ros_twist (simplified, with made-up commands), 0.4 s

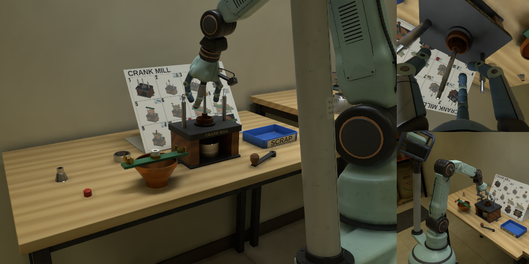R 484 97 190, 41 4 -91, -3 100 3, 56, tips 0 -73 147, 16 10 148, -15 8 147. Base. Camera -423 622 431, 82 -48 -31, -51 -86 -1

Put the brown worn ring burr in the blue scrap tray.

twist: {linear: {x: 0.000, y: 0.001, z: -0.058}, angular: {x: 0.00, y: 0.00, z: 0.00}}
gripper: {position: 0.051}
thumb: {thumb_x: 0.000, thumb_y: 0.000, thumb_z: 0.000}
index: {index_x: -0.005, index_y: -0.003, index_z: -0.001}
middle: {middle_x: 0.000, middle_y: 0.000, middle_z: 0.000}
cmd_vel: {linear: {x: 0.000, y: 0.000}, angular: {z: 0.000}}
